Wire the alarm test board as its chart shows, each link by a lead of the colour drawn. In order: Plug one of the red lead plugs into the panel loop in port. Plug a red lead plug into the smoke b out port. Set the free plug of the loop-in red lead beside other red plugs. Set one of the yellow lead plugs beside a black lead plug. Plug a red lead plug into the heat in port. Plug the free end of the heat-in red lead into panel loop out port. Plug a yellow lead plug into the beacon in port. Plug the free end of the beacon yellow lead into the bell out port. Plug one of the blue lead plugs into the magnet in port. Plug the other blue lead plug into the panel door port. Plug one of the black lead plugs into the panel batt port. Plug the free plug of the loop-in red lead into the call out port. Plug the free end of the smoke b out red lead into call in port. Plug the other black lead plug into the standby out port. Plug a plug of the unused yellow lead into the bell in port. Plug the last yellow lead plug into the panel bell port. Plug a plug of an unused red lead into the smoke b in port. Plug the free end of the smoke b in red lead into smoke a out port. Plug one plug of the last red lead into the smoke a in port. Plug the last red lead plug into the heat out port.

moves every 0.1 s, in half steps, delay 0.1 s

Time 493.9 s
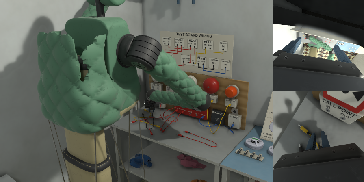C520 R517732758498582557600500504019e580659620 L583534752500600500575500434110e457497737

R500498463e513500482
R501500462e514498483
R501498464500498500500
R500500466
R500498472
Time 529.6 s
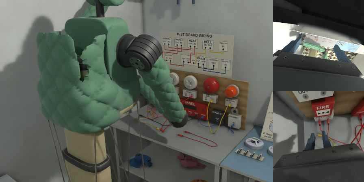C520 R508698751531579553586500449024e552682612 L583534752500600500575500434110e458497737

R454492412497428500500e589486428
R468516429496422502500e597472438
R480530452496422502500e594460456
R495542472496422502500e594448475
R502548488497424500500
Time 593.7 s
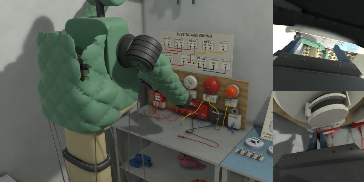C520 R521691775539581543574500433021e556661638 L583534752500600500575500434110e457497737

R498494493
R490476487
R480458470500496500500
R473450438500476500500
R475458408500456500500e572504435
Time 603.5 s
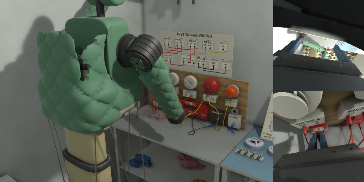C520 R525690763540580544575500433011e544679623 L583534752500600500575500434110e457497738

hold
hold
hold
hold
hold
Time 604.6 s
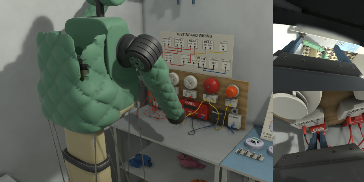C520 R526690762540580544575500434011e544679623 L583534752500600500575500434110e458497737

hold
R503496503
R509496508500500503500
R514496512
R514496512
R514496512
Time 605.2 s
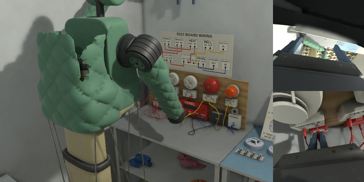C520 R527690764539581544575500434011e544679624 L583534752500600500575500434110e458497738

R515496513
R517496517
R517496517
R516496516
R511498509
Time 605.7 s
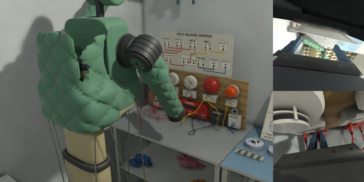C520 R530690767539582543575500433011e544677626 L583534752500600500575500434110e458497737

R506496505
R504496501
R503496500
hold
hold
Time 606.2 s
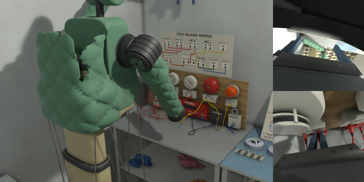C520 R530690767539581544575500433011e544677626 L583534752500600500575500434110e458498737

hold
R500496497
R497496495
hold
hold
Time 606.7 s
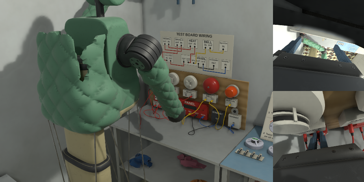C520 R530690767539581544575500433011e544677625 L583534752500600500575500434110e458497738

hold
R497496495500500500513
hold
hold
R500496494
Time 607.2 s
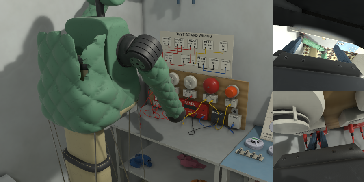C520 R530691767539580545575500433023e544678625 L583534752500600500575500434110e457497738

R500494494
R492476485
R479458475500496500500e510494503
R462448461500476500500
R455452451500452500500
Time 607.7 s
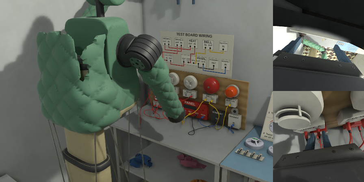C520 R527685764538580545576500435024e547678623 L583534752500600500575500434110e458497737

R455474454500434500500
R460496461500426500500e571492453
R463510466499422502500e577484455
R466512466499422502500
R464512465499422502500
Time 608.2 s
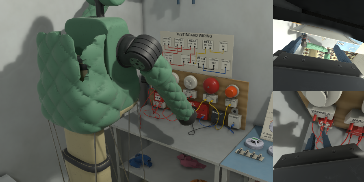C520 R517682754511581558598500483024e560677613 L583534752500600500575500434110e458497737

R463510464500422500500
R463508461500422500500
R464510459499422502500
R466510456499420502500
R466512456500422503500
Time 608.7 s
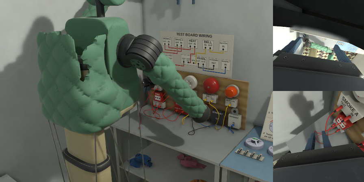C520 R507686744469581549584499554024e579668606 L583534752500600500575500434110e457497738

R469514453500422503500
R467514452499420502500
R470520449500420500500
R473520448500420500500
R475526445500420500500
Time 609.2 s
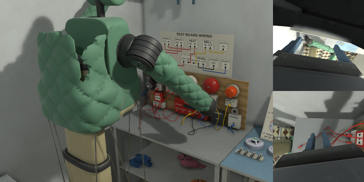C520 R501689734446581522537499593024e585661609 L583534752500600500575500434110e457497738

R477524447500422500500
R478530442498422499500
R481532445498424499500
R484536442498422499500
R485536443500424500500
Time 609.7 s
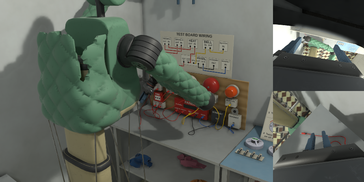C520 R495698720445582482469500595024e584656618 L583534752500600500575500434110e457497738

R489536444500424500500
R488536446500424500500
R491534448501422498500
R493532452501422498500e486456564
R495528462501424498500e492432574
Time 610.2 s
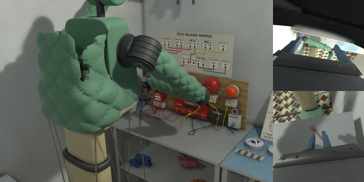C520 R492708705472582450412499548024e579651631 L583534752500600500575500434110e457497738

R502524473501430498500e493416583
R503530484500450500500e487444562
R504536493500474500500e483482533
R502528494500490500500e485504511
R501510496501496498500e488504505
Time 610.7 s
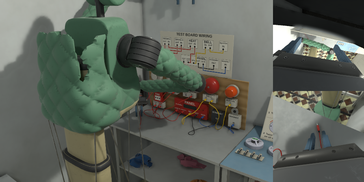C520 R492718700496582443400500506024e577640642 L583534752500600500575500434110e458497737

R500500497
hold
hold
hold
R500498497
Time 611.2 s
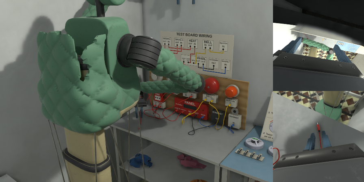C520 R492718700497582443400500505024e576640642 L583534752500600500575500434110e457497738

hold
hold
hold
R499514486
R499532473
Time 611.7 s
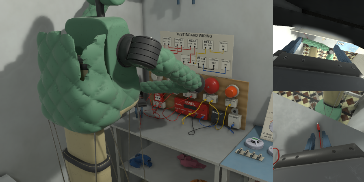C520 R492719700497582443400500505024e576640642 L583534752500600500575500434110e457497738

R498548462
R498550462
R498546465
R499534473
R500520482
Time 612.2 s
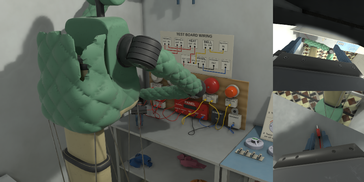C520 R492730692497582443400500505024e576646637 L583534752500600500575500434110e457497738

R499506492
R500500494
R500498497500500500476
R500498497
hold
